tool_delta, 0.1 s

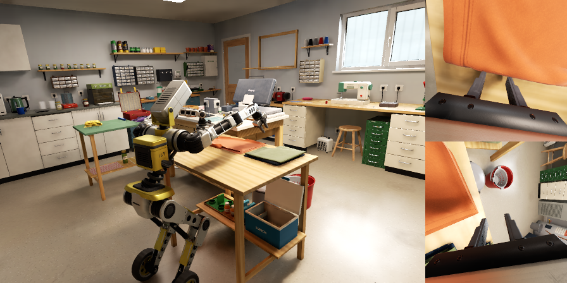R 360 426 1762, 46 80 38, 60 -60 53, 37. L -96 512 1845, 0 100 -1, 63 0 -77, 44. Base. Camera 549, -1 27 96, 100 5 0

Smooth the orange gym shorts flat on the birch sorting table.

R500500500 L500500511500500500500
